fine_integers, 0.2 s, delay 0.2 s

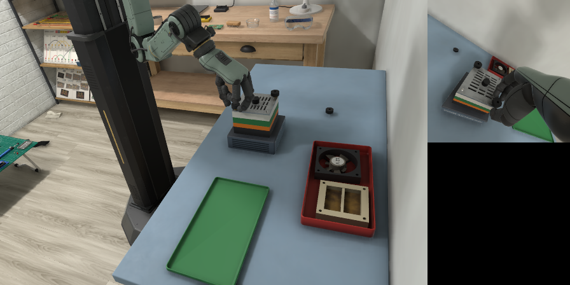R 470 -109 152, -1 0 -100, 100 -4 -1, 29, tips 19 31 148, 31 80 150, 8 80 149, -13 48 79. Camera 876 -818 623, -46 66 -60, 86 50 -12
47020,-10911,15164,-22640,-21712,120,2935,1940,3143,14799,3101,7988,14964,773,7986,14943,-1345,4823,7917

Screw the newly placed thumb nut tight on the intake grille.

47025,-11060,15165,-15640,-27233,76,2134,1940,3443,14799,3103,7444,14969,773,7440,14947,-1348,4894,7889
